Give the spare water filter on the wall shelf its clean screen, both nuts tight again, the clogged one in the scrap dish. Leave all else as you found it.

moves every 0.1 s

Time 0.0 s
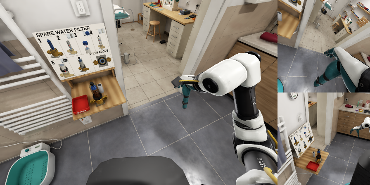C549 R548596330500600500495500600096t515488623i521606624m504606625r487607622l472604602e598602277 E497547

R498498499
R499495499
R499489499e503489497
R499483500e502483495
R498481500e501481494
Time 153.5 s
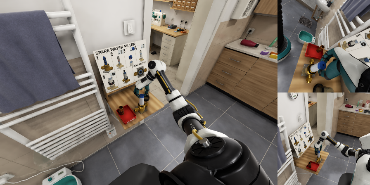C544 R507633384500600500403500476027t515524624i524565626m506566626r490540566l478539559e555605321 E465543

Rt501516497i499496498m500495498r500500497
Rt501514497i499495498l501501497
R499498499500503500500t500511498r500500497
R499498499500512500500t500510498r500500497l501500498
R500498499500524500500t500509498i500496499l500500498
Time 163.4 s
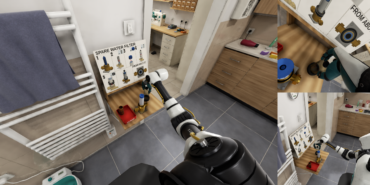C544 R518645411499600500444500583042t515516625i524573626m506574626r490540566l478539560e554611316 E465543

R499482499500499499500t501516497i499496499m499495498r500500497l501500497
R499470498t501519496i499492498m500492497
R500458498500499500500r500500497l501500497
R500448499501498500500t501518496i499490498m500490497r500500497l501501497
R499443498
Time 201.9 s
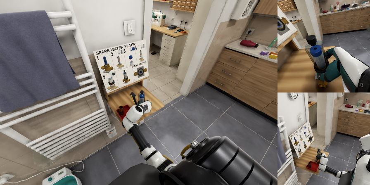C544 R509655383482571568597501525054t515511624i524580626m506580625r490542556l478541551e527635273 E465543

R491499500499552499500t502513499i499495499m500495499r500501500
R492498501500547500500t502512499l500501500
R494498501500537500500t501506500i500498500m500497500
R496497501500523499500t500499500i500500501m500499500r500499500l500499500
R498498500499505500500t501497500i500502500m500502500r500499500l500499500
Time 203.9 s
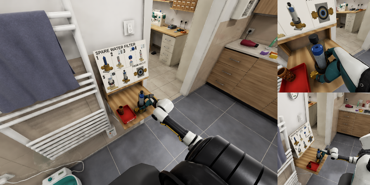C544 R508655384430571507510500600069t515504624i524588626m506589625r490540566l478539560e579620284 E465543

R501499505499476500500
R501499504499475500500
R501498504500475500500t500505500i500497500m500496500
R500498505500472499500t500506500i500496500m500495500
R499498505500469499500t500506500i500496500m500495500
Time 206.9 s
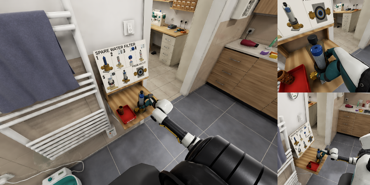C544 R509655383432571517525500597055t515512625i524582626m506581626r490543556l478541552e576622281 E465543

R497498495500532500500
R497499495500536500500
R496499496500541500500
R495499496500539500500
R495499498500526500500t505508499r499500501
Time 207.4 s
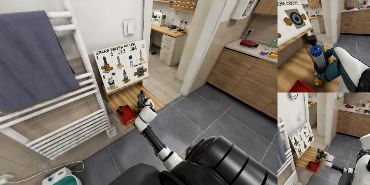C544 R509654383451571551573500569055t514512625i524582626m507581625r490543556l478541552e549635270 E465543

R497500499500514500500
hold
hold
hold
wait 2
R498501500
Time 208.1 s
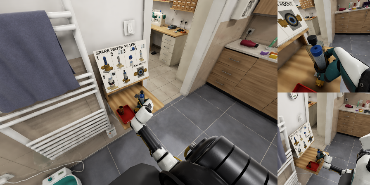C544 R508654383458570557580500560054t515512624i524581626m507581625r490543557l478541552e543636270 E465543

R498501501
hold
hold
R498501500499505500500t505511500i498494500m499493499l500500501
R498500500499509500500t505523497i498488499m499487498r500500501
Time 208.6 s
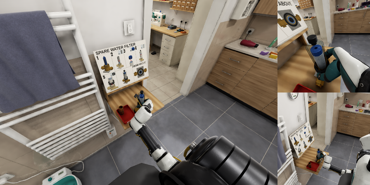C544 R508655384460571558582500557054t515512624i524581626m507581625r490543558l478541552e542636270 E465543

R497500499500515500500t506537491i497482497m499481495
R496500499500519500500t507540489i498480496m499480494r500500499l501500499
R495500499500522500500t507541489i498480496m499479494
R495500500500523500500i498479496
R496500500500523500500r500501499
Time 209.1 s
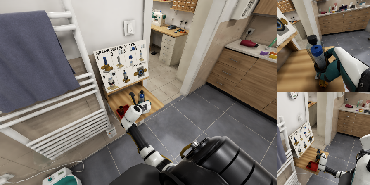C544 R508655383480570568596500528052t514513624i524580626m506581626r490542557l479541552e529636272 E465543

R496500500500522500500r500501499l500501499
R496501500499522500500
R497500498499521500500
R498500496499515500500t510539489m499477493
R499500496500509500500
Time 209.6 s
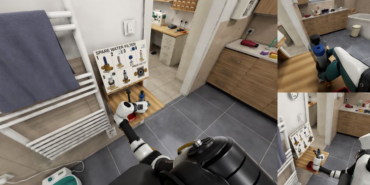C544 R508655384500571571600500501050t513515624i525579626m508582626r490543556l478542551e518632279 E465543

R499500494500505500500
Rt511538489m497475492
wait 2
Rt505520497i498490499m499487497
Rt499500500i500501500m501500500
Rt499498500i500502500m501502500
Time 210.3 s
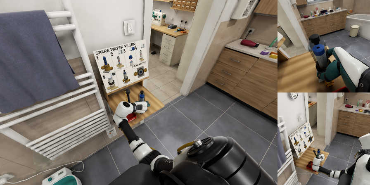C544 R508655384501570571600500499053t515513624i526580626m509583627r490543556l478542551e517632279 E465543

Rt499496500i500504500m500504500
Rt499490499i499509499m499509499r500499502l500499501
Rt499490500i498509500m498509499r500498505l501497503
Rt500494500i498506499m498502499r500499504l500499504
Rt500499501i499500500r500497504l501498504
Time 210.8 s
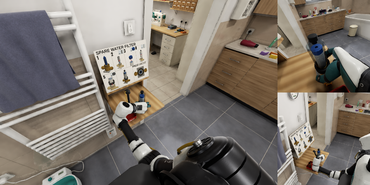C544 R508655383502571571600500497073t515503624i524590625m507591625r490542560l478540554e517632280 E465543

R500496500500499500500t501489500i500511500m500509500r500498504l501499505
R501493499500495500500t500486499m500514500l501499504
R502488498500488500500l500500503
R504483497500480500500t500495499i500505499r500500502
R508476495500473500500l500500501
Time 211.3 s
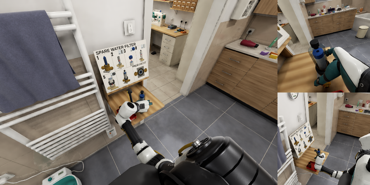C544 R508652383491571570599500513096t515490623i524602625m507604625r490539564l478539559e522634276 E465543

R512472491500469500500
R517469485500469500500r500501501
R521469478499473499500
R524470471498480498500
R527472466497487497500
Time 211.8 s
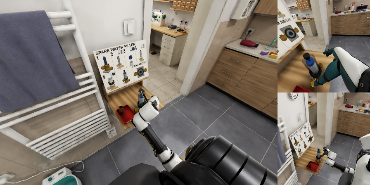C544 R517637373460573556581500558096t515489623i524604625m506604625r490540566l479539559e549635268 E465543

R527475465497493497500
R524478468497497498500
R519483475497498498500
R513488483
R507493490
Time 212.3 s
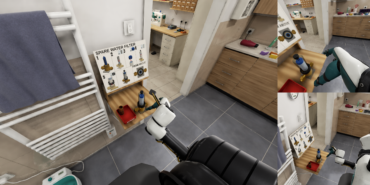C544 R527629360460576551578500563096t515489623i524604625m506604625r490540566l479539559e574627266 E465543

R501496496
hold
hold
hold
hold
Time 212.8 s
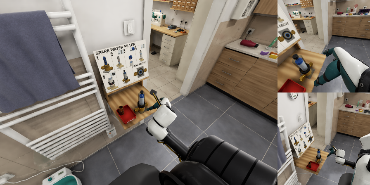C544 R528628359460576550578500562096t515489623i524604625m506604625r490540566l479539559e576626265 E465543

hold
hold
R498498500
hold
hold
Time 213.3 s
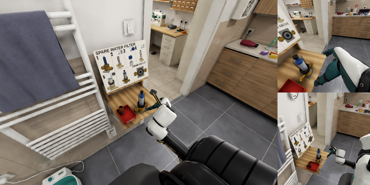C544 R528628359460576551578500562096t515489623i524604625m506604625r490540566l479539559e576626266 E465543

hold
hold
hold
hold
hold
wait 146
done
